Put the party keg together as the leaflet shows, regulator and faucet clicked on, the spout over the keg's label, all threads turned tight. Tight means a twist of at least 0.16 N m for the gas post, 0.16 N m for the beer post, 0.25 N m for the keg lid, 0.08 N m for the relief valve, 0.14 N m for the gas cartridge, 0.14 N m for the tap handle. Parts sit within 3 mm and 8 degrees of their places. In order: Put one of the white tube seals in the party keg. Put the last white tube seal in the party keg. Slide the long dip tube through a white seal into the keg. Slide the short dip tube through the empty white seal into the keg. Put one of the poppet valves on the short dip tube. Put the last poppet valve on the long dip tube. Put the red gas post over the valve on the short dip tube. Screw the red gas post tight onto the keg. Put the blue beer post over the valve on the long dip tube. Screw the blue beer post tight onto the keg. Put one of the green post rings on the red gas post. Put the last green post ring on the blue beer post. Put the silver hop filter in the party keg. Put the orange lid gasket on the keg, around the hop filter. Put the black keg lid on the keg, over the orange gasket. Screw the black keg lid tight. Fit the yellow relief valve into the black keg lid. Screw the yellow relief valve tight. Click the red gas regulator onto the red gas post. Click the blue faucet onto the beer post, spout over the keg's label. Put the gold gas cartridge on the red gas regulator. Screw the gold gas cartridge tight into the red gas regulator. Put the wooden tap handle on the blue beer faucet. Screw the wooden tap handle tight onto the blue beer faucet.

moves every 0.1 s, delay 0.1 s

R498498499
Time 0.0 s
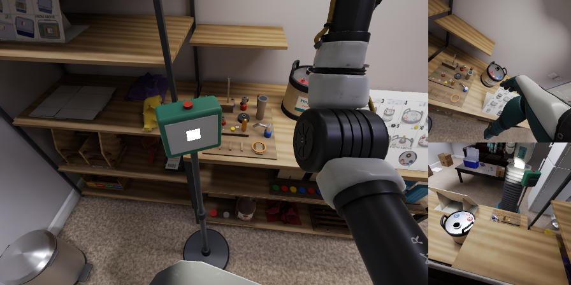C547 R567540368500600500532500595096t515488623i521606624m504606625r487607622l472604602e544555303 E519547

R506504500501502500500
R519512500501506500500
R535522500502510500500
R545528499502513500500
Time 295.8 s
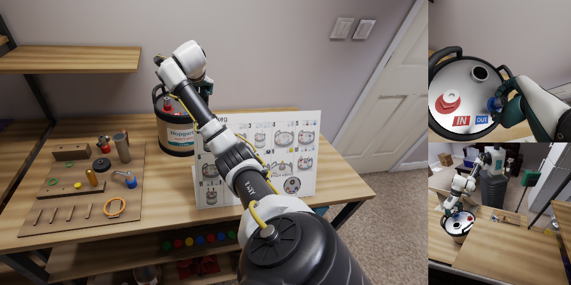C540 R490597418500600500524500597031t515524624i524570625m506570625r490540566l479539559e522593338 E444538

hold
Ri500496500m500495500
R500498498t500505500i500494500m500496500
Rt500506498i500496499m500497499
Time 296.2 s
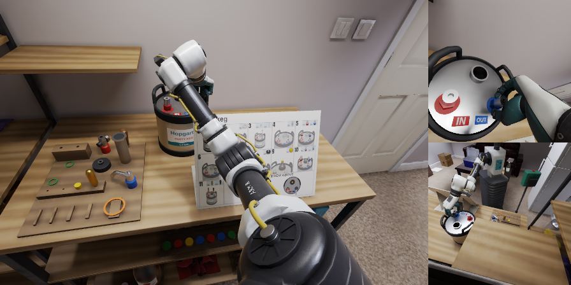C540 R490597418500600500524500597023t515527625i524566626m506565625r490540566l479539559e522593338 E444538

Rt501514496i499493498m500494497r500501498l500501498
Rt502522492i498490496m500490495r500500497l500500497
Rt502522492i498489496l501500497
R500498498500504500500m500489496r500500497l501500498
R500497499500511500500r500500497l501501498
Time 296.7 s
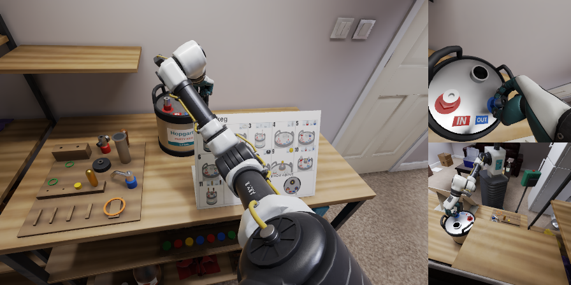C541 R490597418500600500524500597018t516530624i523563625m506564625r490540563l479539557e523593338 E444538

R500497499500518500500l500500498
R500497499500521500500r500500497l500500498
R501497498500522499500
R501497498500521499500t506521493m499488495r500501497l500501498
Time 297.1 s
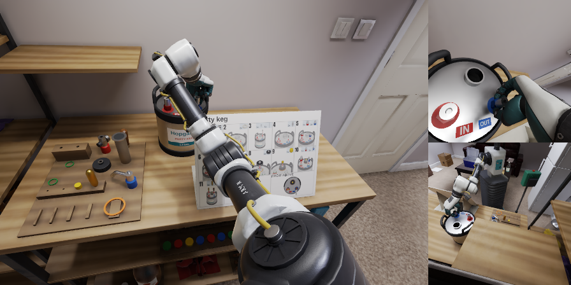C541 R490597418500600499545501589018t512530624i524562625m507565625r490540560l479540554e515592338 E444538

R501497497500519499500
R502497497500514500500
R502497496500510500500t509521493i498492498m498486494r500501498l500501498
R501497498500498500500
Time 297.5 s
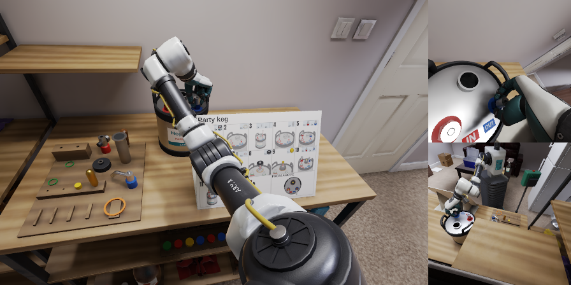C541 R490597418500600499564500577017t511531623i524561625m507566625r490541558l479541552e506590337 E444538

Rt510520494
Rm499485494r499501499
hold
R501498498500500500500
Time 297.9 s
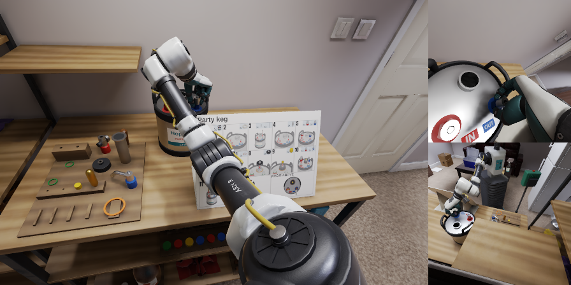C541 R490597418500600499560500580017t513531624i524561625m506566625r490542556l478541551e507590337 E444538

R500498498
hold
Rt509520493r500501500
hold
R500498498500500500500
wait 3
Rt507517494i499493497m500487495
Rt503507498i500497499m500495498
Rt500499500i500501500m500501500
Rt500497500i500503500m499503500
Rt500495500i499505500m500504500
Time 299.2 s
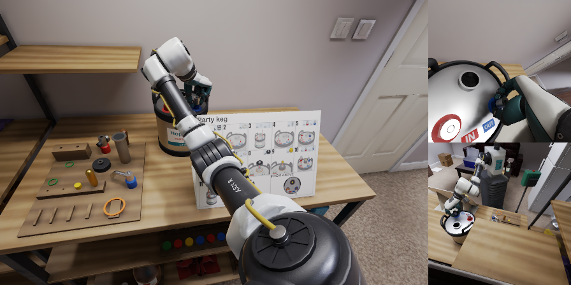C541 R489597418500600499559500580019t515530624i524562625m506567625r490543556l478541551e507590337 E444538

Rt500493500i500508500m500505500r500499502l500500502
Rt500495500i500508500r500498506l500499503
Ri500504501m500501500r500499505l501498506
Rm500499499l500499503
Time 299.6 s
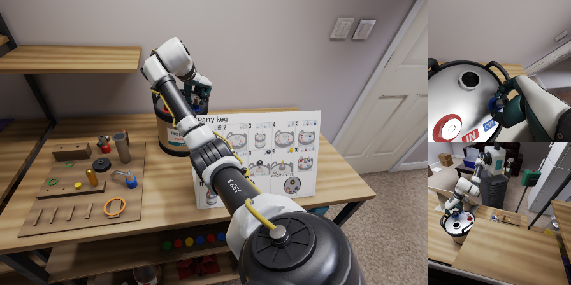C540 R489597418500600499560500580032t515524624i524570625m506572626r490542558l478541552e507590337 E444538

Ri500499500r500500502
Rm500499500r500500502l500500502
Rl500500503
Rr500500502l501500502
Rr500500502l501500502
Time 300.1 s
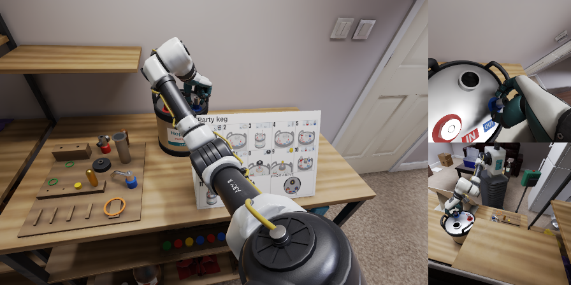C540 R489597418500600499560500580032t515523624i524570625m506571625r490541564l478540558e507590337 E444538

R501494498
R501484498
R501473498r500499501
R500467498
R498466499500497500500
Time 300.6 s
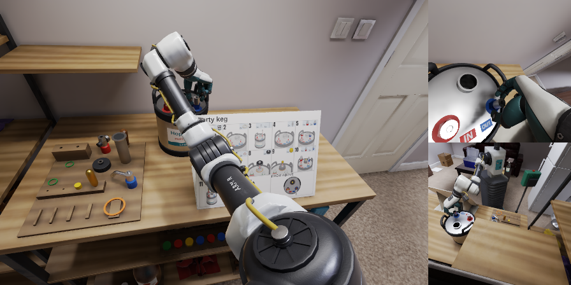C541 R490592418500600499560500580032t515523624i524570625m506571625r490541565l479540559e505588338 E444538

R493468501500491500500
R487473502500485500500
R480482501500481500500
R474491498500481500500
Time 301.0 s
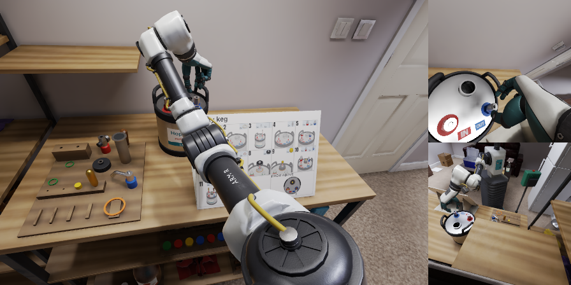C540 R487581419500600499552501586032t515523624i524570625m506571625r490540566l479540559e501581340 E444538

R470497493500481500500
R467499488501481500500
R464500483501480500500
R464500479500481500500
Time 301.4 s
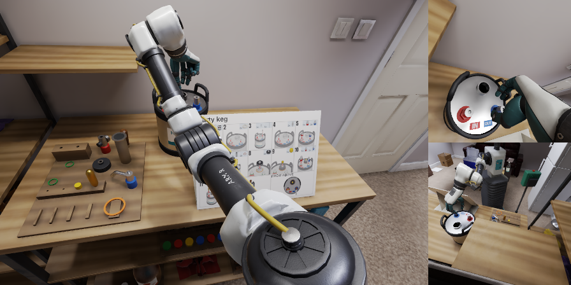C541 R476579418501600499528501596032t515523624i524570625m506571625r490540566l479540559e497581338 E444538

R465499477500482501500
R470499478500484501500
R480498484500487500500
R489498489500490500500
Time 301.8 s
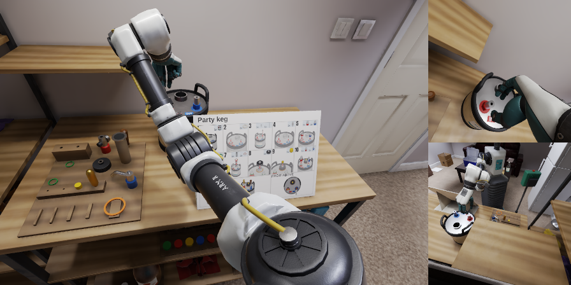C540 R463580410501600500504500600032t515523624i524570625m506571625r490540566l479540559e493585335 E444538

hold
hold
hold
R500498499
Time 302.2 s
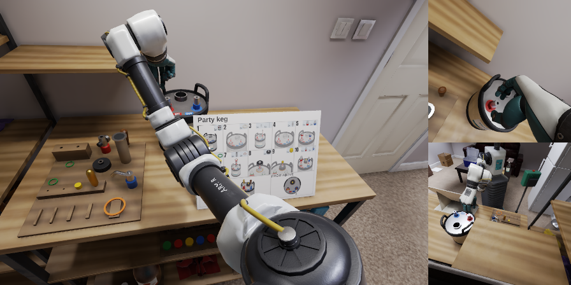C540 R460580408501600500495500600032t515523624i524570625m506571625r490540566l479540559e492586334 E444538

hold
B502502508
B505506525
B508510543
B509512553
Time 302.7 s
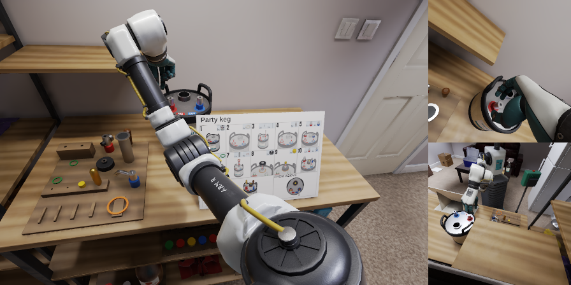C541 R460580408500600500496500600032t515523624i524570625m506571625r490540566l479540559e491586334 E444538

B510512552
B508509541
B504504522
hold
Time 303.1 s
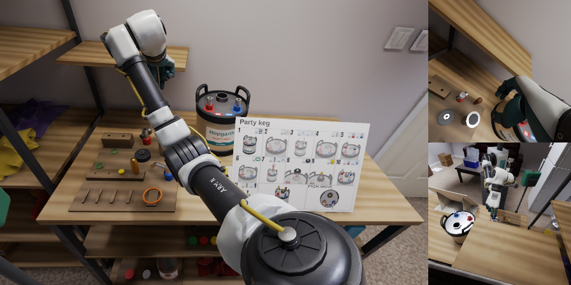C540 R460580408501600500495500600032t515523624i524570625m506571625r490540566l479540559e493586334 E444538

hold
hold
hold
hold
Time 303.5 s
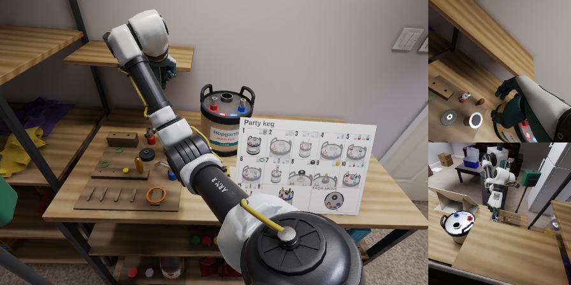C541 R461580408501600500496500600032t515523624i524570625m506571625r490540566l479540559e492586334 E444538

hold
hold
hold
Ri500501501
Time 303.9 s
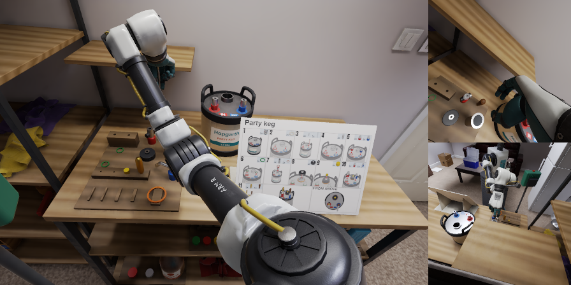C540 R460580408501600500495500600032t515523624i524570625m506571625r490540566l479540559e492586334 E444538

R500498498t500494502i499508502m500493497
Rt500482502i496520502m499481482
Rt500471500i495529499m499474463
Rt500471498i494527497m500481455
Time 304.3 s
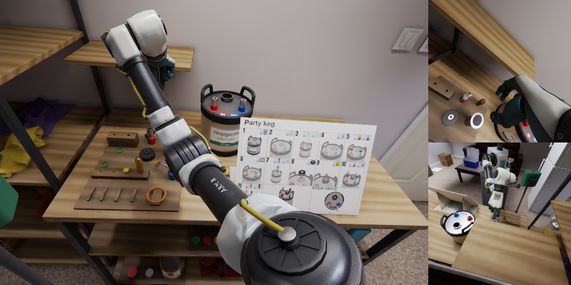C540 R460580408501600500496500600039t515517626i523579627m506562620r490540566l479540559e492586334 E444538

Ri495516496m501494471
Rm501498488
Rm501500495
Rm500499496
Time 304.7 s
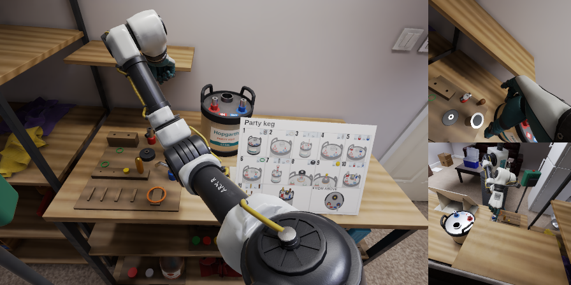C540 R460580408501600500495500600070t515489623i516603625m506544578r490540566l479540559e492586334 E444538

Rt500502500i499499500
R499500497500497499500t500515501i499488501
R498504495499492497500t500515500
R493511490498487495500t500510500
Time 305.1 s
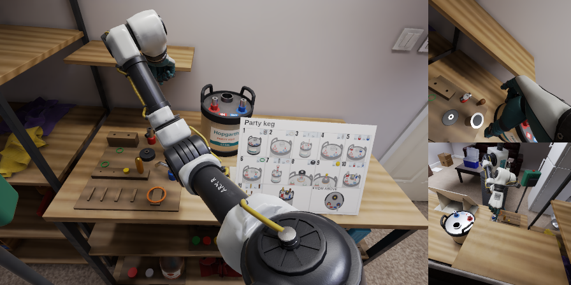C540 R460580408501600500495500600064t515492624i515599626m506543574r490540566l479540559e492586334 E444538

R487519484498483493500t500504500i500500499
R481527480499481492500t500502500
R478532479499480492500t501509500i501495500m500500499r500500499
R477534481499480492500t500501499i500498498m501500500r500500501
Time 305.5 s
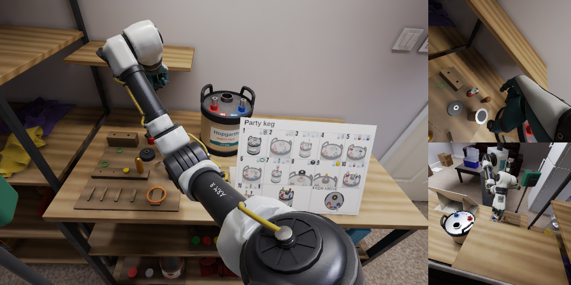C540 R456587403510600499475504597049t515503624i515592625m506543574r490540566l479540559e492591331 E444538

R476534482500480492500t500507500i500492500m500500499r500500499
R475535484501481492500t499496500i500501499m500500501r500500501
R474536486501481492500
R474536489501480492500
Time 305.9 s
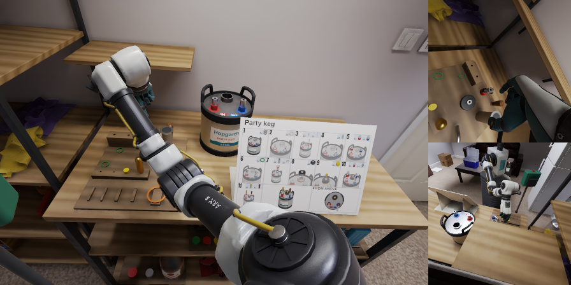C540 R447601397521598503451508587041t515509624i515586625m506543574r490540566l479540559e489598325 E444538

R474535492502480492500
R474535495503480492500
R475535498504481492500
R475535501504481493500
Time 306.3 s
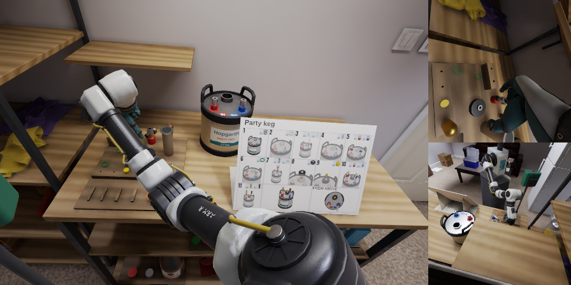C540 R438615394530595511431513571046t514505624i515589624m506543575r490540566l479540559e485603318 E444538

R476536503504480493500
R478534506504481494500
R482533507505483495500
R488530505504489497500
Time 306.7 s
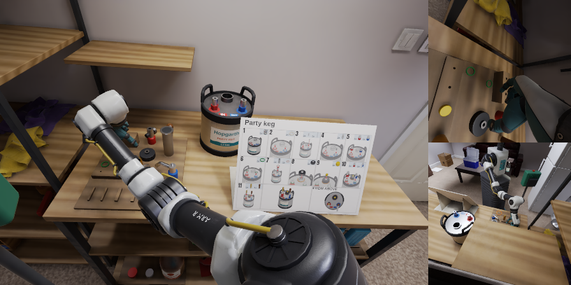C540 R428630396534591524416518552047t514505624i515589624m506543575r490540566l479540559e481603315 E444538

R494526502
R499516500501498500500
R501507499
hold
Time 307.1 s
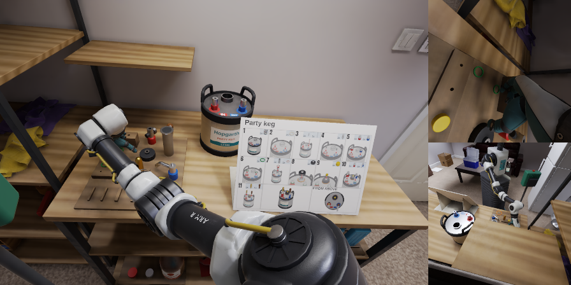C540 R425640398534589531412519544047t514505624i515589624m506543575r490540566l479540559e480603314 E444538

hold
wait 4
R499499499
R498502499
R498504499
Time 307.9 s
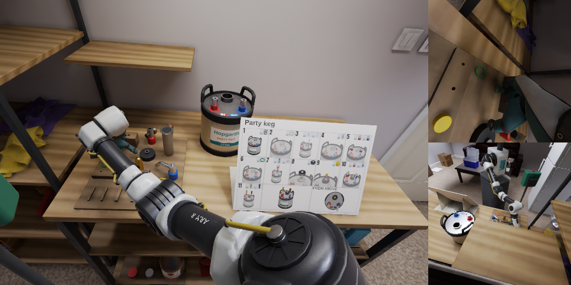C540 R425641398534589531412519544047t514505624i515589624m506543575r490540566l479540559e480603314 E444538

R499504498
R500503499
hold
R501501499i500501500
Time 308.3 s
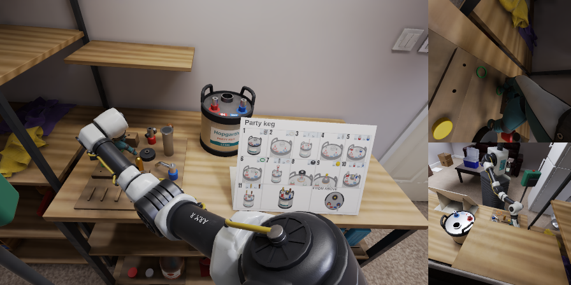C540 R424643398534589531412519544046t514505624i515589624m506543575r490540566l479540559e480603314 E444538

hold
R501500495
R501500489i500502500
R500500483
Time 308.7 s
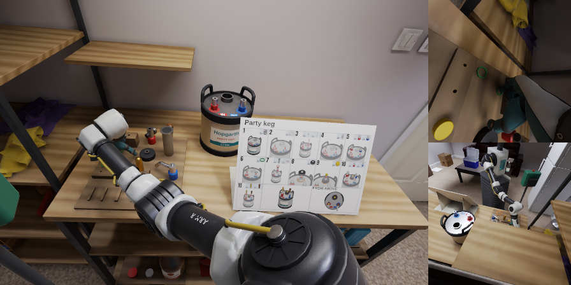C540 R424643398534589531412518544047t514504624i514589624m506543575r490540566l479540559e480603314 E444538

R499500480
R498500479
R498500479
R499500480i502499500
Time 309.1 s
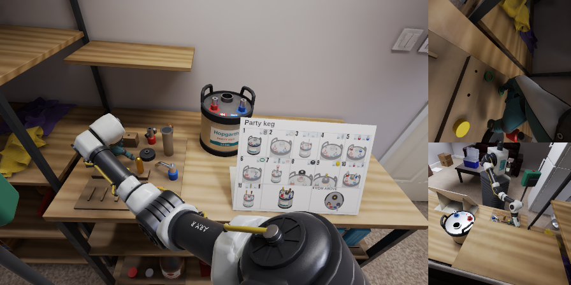C540 R424643391534589531412518544048t514504624i514590624m506543575r490540566l479540559e481608310 E444538

R499500480
R499500484
R500500490i502499500
hold
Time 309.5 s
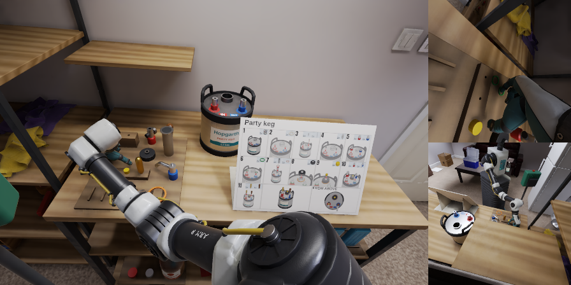C540 R423643385534589532412518544047t514504624i515590624m506543575r490540566l479540559e481611306 E444538

hold
R500494498t501500500i502499501
R500490497
R500486498499501501500
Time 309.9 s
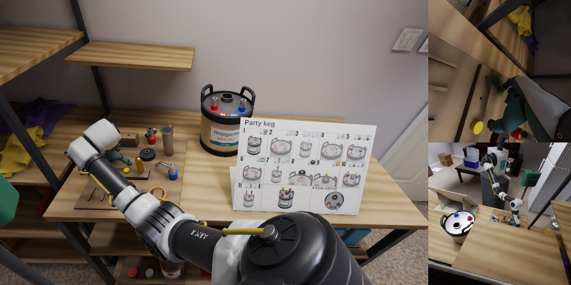C540 R423643385534589531412518544047t515504624i516589624m506543575r490540566l479540559e482611305 E444538

R500486499498501502500t501501498i499497496
R498489501496502505500t501508492i499489483
R496494503494502507500t500511484i499489484
R494498505493503510500t500510485i501491488
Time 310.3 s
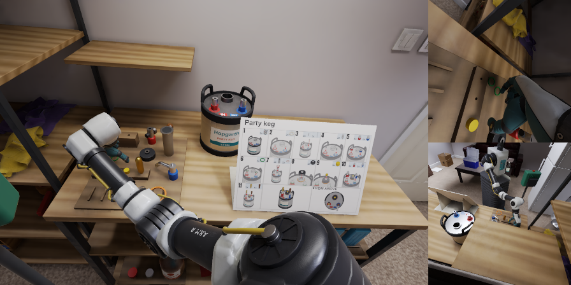C540 R423639385531591527412516544037t516509619i516580615m506543575r490540566l479540559e481610306 E444538

R492501506492503511500t500509490i501491497
R492503506492503511500t501509496i501495499
R492503507492503511500t501506499i501495500
R492503507492503511500i500498500
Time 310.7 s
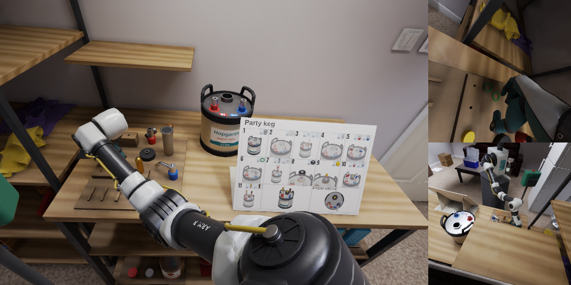C540 R419640387519597516412509547021t516522607i517571608m506543575r490540566l479540559e483608311 E444538

R493503508492504512500
R494504507493503511500
R496506506494503510500i500499500
R497507504495503509500t500503499i501495498m500500498r500500498l500500499
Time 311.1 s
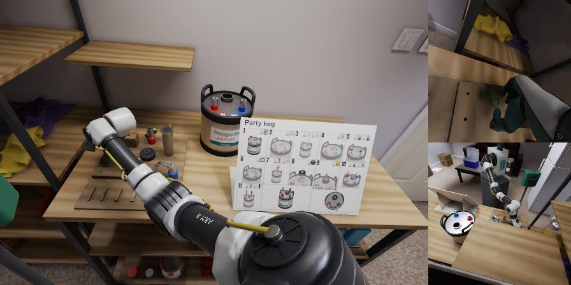C540 R416643390505600506413502550018t517523607i517569608m506543575r490540566l479540559e484605315 E444538

R499510502496502507500t500501499i501498499m500500499r500500499l500499500
R500510500t500501500i500501500m500501500r500501500
R500510499m500500501r500500501
R500505498
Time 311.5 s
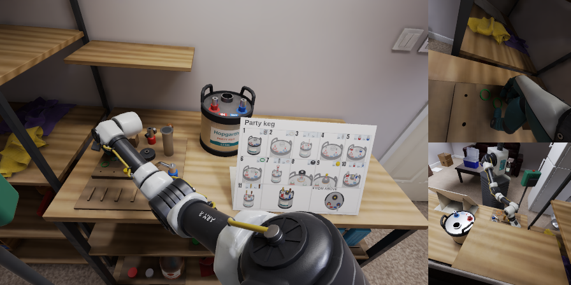C540 R415647391498600501414498552016t517525606i518568607m506544574r490540566l479539559e486605317 E444538

hold
hold
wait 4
R500499500
R499500501
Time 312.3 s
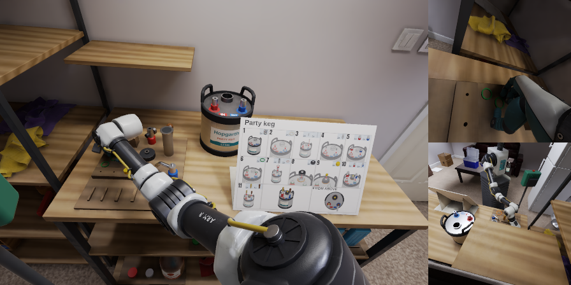C540 R415648391498600501414498552016t517525606i517569607m506543574r490540566l479539559e486606316 E444538

R499501502
R499500501
R500500499
hold
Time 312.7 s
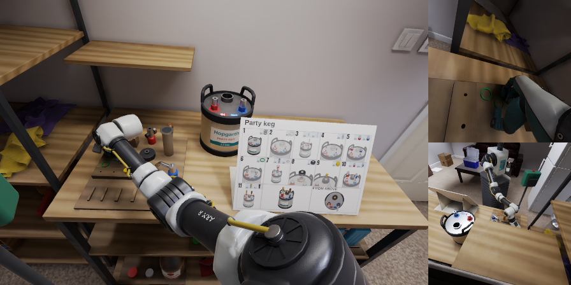C540 R414649392498600501414497552016t517525606i517569607m506543574r490540566l479539559e485604317 E444538

R501500498t500505500i500495500
hold
hold
R500499499t500499500i500499500
Rt500500499i500498499m500500499r500500498l500501499
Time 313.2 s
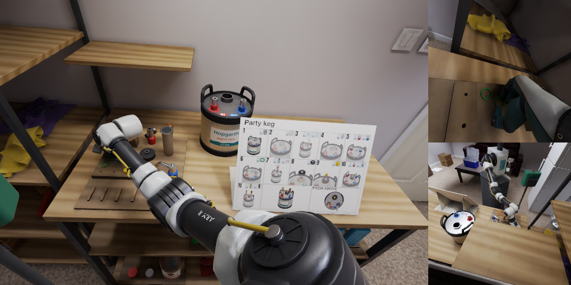C540 R414649392498600501414497552012t517528606i517566608m506543574r490540566l479539559e485605317 E444538

R500500499m500500497r500500497l501501498
Rt500502499i500498499l501500497
Rm500500497r500500497l501500497
Rm500500497
Rr500501498l500501499
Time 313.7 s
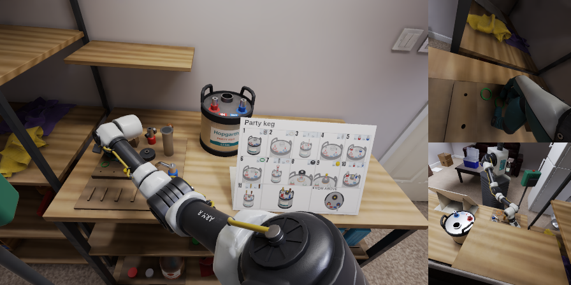C540 R414649392498600501414497552012t517528606i517566607m506543571r490540562l479539556e485604317 E444538

Rl500501499
R500497499
R500493499
R502487499
R508478499
